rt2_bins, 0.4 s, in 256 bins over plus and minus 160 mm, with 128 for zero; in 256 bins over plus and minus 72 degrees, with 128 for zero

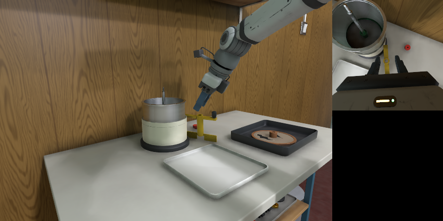R 518 -144 128, 51 1 -86, 23 -96 13, 42. Camera 136 413 262, 68 -70 -22, -72 -69 -3

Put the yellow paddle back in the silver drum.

0 128 128 104 128 128 128 158
